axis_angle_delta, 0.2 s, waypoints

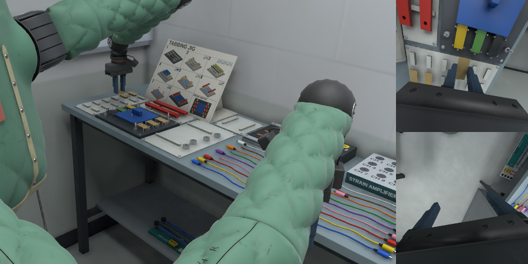R 722 -7 1072, 0 0 -100, 0 100 0, 110. L -6 1040 910, 0 1 -100, -54 -84 -1, 24. Base. Camera 636 -672 1500, -15 91 -39, 98 19 5

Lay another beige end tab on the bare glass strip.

right position: 0.0 0.0 0.0
left position: 2.5 -4.3 -1.2; rotation: -1.00 0.01 -0.03 0.6; gripper: 1.8
